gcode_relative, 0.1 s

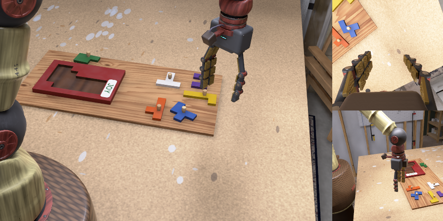R 606 -195 240, -1 0 -100, -22 -97 0, 78. Base. Camera -283 -512 864, 70 37 -61, 51 -86 6

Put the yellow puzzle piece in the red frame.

G91 G1 X18.3 Y10.2 Z-9.9 A0.0 B-0.4 C-1.5 S38.5
